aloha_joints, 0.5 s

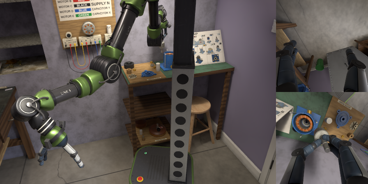R joints 89 3 116 -19 -93 -147, 65 -629 270, 9 11 -99, 61 78 14, 0, tips 0 -8 144, 12 8 146, -12 8 146. L joints 60 33 62 -37 -112 -69, 297 723 209, 0 0 -100, -100 0 0, 126, tips 0 75 145, 12 -74 147, -12 -74 147. Torso joints 817. Base. Camera -110 1235 806, 19 -85 -49, -98 -19 -5
[1.052, 0.571, 1.076, -0.646, -1.958, -1.207, 1.00, 0.000, 0.075, 0.145, 0.012, -0.074, 0.147, -0.012, -0.074, 0.147, 1.555, 0.059, 2.021, -0.335, -1.623, -2.558, 0.00, 0.000, -0.008, 0.144, 0.012, 0.008, 0.146, -0.012, 0.008, 0.146, 0.817, 0.000, 0.000, 0.000]

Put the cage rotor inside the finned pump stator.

[1.051, 0.574, 1.068, -0.646, -1.955, -1.204, 1.00, 0.000, 0.075, 0.145, 0.012, -0.074, 0.147, -0.012, -0.074, 0.147, 1.713, 0.150, 1.889, -0.282, -1.544, -2.651, 0.00, 0.000, 0.019, 0.127, 0.012, -0.014, 0.133, -0.012, -0.014, 0.134, 0.818, 0.000, 0.000, 0.000]
